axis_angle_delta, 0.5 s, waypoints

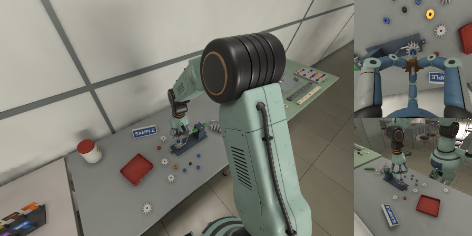R 475 15 144, -1 0 -100, 50 86 -1, 25, tips 0 -22 132, 18 10 132, -17 9 132. Base. Camera 47 182 755, 65 -24 -73, -35 -94 0

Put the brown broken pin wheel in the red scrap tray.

position: -0.5 3.3 4.0; rotation: 0.00 -0.03 -1.00 5.0; gripper: 1.0; thumb: 0.0 0.4 -0.2; index: -0.8 -0.4 -0.5; middle: 0.8 -0.3 -0.5
base: 0.0 0.0 0.0
